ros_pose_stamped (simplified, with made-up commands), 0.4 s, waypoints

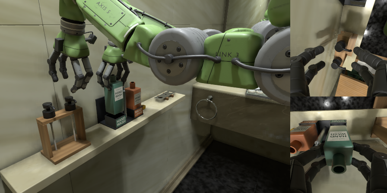R 604 47 177, 21 1 -98, 0 100 1, 47, tips 18 -31 146, 18 32 146, -18 32 146, -18 -31 146. L 587 234 231, 31 2 -95, -94 -15 -31, 59, tips 18 37 146, 18 -38 147, -18 -37 147, -18 37 146. Base. Camera 67 532 386, 58 -74 -35, -79 -61 -1
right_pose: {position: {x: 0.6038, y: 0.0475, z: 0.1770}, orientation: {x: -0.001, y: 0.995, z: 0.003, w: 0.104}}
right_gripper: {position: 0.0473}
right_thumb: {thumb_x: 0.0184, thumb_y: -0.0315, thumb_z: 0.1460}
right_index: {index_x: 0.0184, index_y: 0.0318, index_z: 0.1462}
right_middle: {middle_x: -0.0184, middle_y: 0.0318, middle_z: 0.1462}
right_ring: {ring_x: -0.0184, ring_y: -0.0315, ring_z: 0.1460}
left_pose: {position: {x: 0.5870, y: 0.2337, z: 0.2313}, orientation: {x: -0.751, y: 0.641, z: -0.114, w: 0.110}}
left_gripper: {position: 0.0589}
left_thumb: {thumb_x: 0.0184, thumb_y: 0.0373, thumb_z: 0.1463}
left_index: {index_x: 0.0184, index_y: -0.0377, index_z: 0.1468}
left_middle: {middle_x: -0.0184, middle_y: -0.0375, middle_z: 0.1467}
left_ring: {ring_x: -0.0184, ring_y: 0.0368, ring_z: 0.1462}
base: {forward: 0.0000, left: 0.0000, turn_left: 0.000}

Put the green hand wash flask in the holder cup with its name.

right_pose: {position: {x: 0.6035, y: 0.0476, z: 0.1692}, orientation: {x: -0.001, y: 0.995, z: 0.003, w: 0.103}}
right_gripper: {position: 0.0326}
right_thumb: {thumb_x: 0.0184, thumb_y: -0.0021, thumb_z: 0.1355}
right_index: {index_x: 0.0184, index_y: -0.0099, index_z: 0.1286}
right_middle: {middle_x: -0.0184, middle_y: -0.0098, middle_z: 0.1286}
right_ring: {ring_x: -0.0184, ring_y: 0.0099, ring_z: 0.1286}
left_pose: {position: {x: 0.5865, y: 0.2329, z: 0.2315}, orientation: {x: -0.751, y: 0.641, z: -0.113, w: 0.109}}
left_gripper: {position: 0.0582}
left_thumb: {thumb_x: 0.0184, thumb_y: 0.0369, thumb_z: 0.1463}
left_index: {index_x: 0.0184, index_y: -0.0380, index_z: 0.1468}
left_middle: {middle_x: -0.0184, middle_y: -0.0380, middle_z: 0.1467}
left_ring: {ring_x: -0.0184, ring_y: 0.0368, ring_z: 0.1463}
base: {forward: -0.0002, left: -0.0001, turn_left: 0.000}
